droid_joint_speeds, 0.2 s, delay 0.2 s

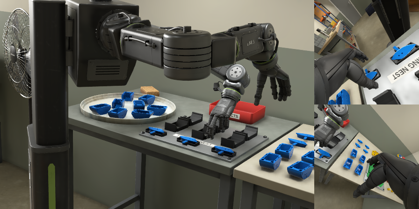R joints 106 87 -103 125 83 -56 15, 449 -312 251, 0 0 -100, 91 42 0, 81, tips 13 -10 103, 18 89 104, 3 90 105, -11 90 102, -24 88 86. L joints 77 7 -100 69 120 -72 -93, 431 -69 72, 0 0 -100, 82 57 0, 70, tips 12 2 104, 20 -79 106, 5 -81 105, -8 -34 56, -18 -33 50. Torso joints 750. Base. Camera -223 -1319 553, 32 91 -27, 95 -32 4

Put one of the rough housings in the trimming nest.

[0.00, 0.01, 0.00, -0.01, 0.01, 0.01, -0.02, 0.00, 0.000, 0.000, 0.000, 0.000, 0.000, 0.000, 0.000, 0.000, 0.000, 0.000, 0.000, 0.000, 0.000, 0.000, 0.000, 0.08, 0.91, -0.16, 0.90, -0.14, 0.24, 0.12, 0.26, 0.000, -0.007, 0.001, 0.001, 0.005, -0.001, 0.000, 0.012, -0.001, 0.000, 0.000, 0.000, 0.000, 0.000, 0.000, 0.000, 0.000, 0.000, 0.00]
